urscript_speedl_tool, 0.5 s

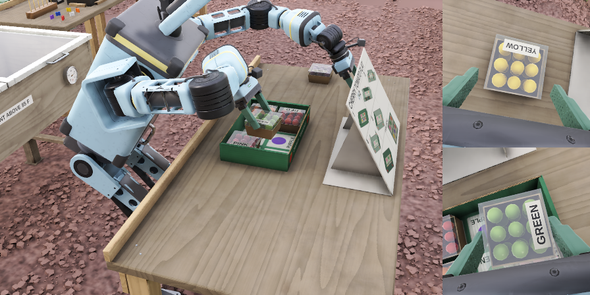R 98 707 1292, 51 82 -25, -45 0 -90, 88. L 473 759 1613, 53 83 -18, -32 0 -95, 104. Base. Camera 1636, -2 53 85, 100 4 0

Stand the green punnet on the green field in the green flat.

speedl(in_tool([-0.117, -0.142, -0.058, 0.10, 0.00, -0.13]), a=5) # right
rq_move(57) # right
speedl(in_tool([0.000, 0.000, 0.000, 0.00, 0.00, 0.00]), a=5) # left
rq_move(13) # left
set_base([0.000, 0.000, 0.000])
